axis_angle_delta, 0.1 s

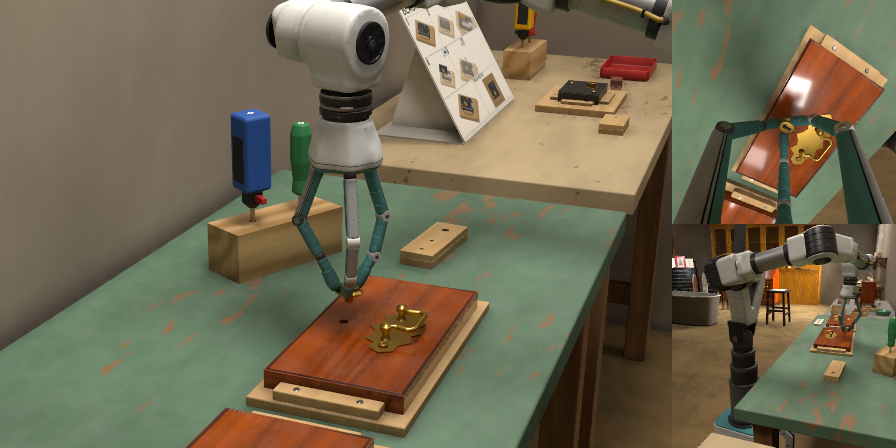R 483 144 918, 0 0 -100, -100 -8 1, 17, tips 0 -12 199, 15 9 199, -13 8 200. Base. Camera -45 1257 1428, 41 -85 -33, -90 -44 1

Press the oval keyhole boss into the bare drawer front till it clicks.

position: -0.1 1.6 -1.2; rotation: 0.36 -0.40 0.84 0.9; gripper: 0.2; thumb: 0.0 0.5 -0.1; index: -0.7 -0.4 -0.2; middle: 0.8 -0.5 -0.3
base: 0.0 0.0 0.0
